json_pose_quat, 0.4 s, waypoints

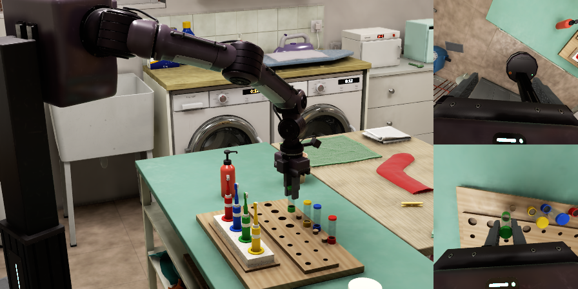R 544 -362 101, 0 0 -100, -19 -98 0, 22. L 369 300 534, 0 0 -100, 0 -100 0, 110. Base. Camera -718 -1385 809, 65 69 -32, 72 -69 -3
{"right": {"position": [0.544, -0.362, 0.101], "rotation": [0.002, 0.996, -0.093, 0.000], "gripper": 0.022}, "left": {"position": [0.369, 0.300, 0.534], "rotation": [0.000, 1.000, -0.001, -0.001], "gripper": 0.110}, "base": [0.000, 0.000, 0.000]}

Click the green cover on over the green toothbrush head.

{"right": {"position": [0.430, -0.379, 0.209], "rotation": [0.002, 0.996, -0.094, -0.001], "gripper": 0.000}, "left": {"position": [0.368, 0.299, 0.535]}}
